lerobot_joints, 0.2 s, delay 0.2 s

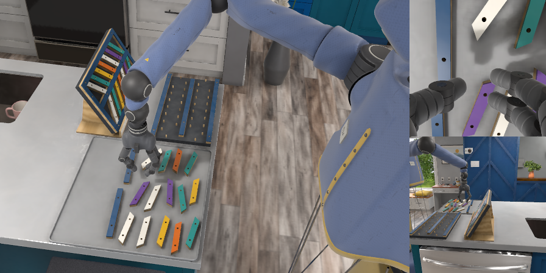R joints 98 33 -114 102 -71 3 -25, 753 -173 996, -1 -1 -100, -100 -6 1, 26, tips 0 -25 176, 15 23 178, -15 23 178. Torso joints 844. Base. Camera 483 885 2149, 4 -74 -67, -99 -11 6
{"j1.pos": 98.3, "j2.pos": 33.4, "j3.pos": -114.1, "j4.pos": 102.2, "j5.pos": -70.5, "j6.pos": 2.9, "j7.pos": -25.4, "grip.pos": 17, "thumb_x.pos": 0.0, "thumb_y.pos": -24.9, "thumb_z.pos": 176.2, "index_x.pos": 15.2, "index_y.pos": 23.3, "index_z.pos": 178.4, "middle_x.pos": -15.2, "middle_y.pos": 23.1, "middle_z.pos": 178.1, "t1.pos": 844.3, "forward.pos": 0.0, "left.pos": 0.0, "turn_left.pos": 0.0}

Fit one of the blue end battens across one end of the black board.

{"j1.pos": 96.6, "j2.pos": 24.2, "j3.pos": -111.9, "j4.pos": 94.2, "j5.pos": -71.0, "j6.pos": 4.4, "j7.pos": -24.1, "grip.pos": 17, "thumb_x.pos": 0.0, "thumb_y.pos": -24.8, "thumb_z.pos": 176.3, "index_x.pos": 15.2, "index_y.pos": 23.8, "index_z.pos": 178.3, "middle_x.pos": -15.2, "middle_y.pos": 23.0, "middle_z.pos": 178.2, "t1.pos": 841.8, "forward.pos": 0.0, "left.pos": 0.0, "turn_left.pos": 0.0}
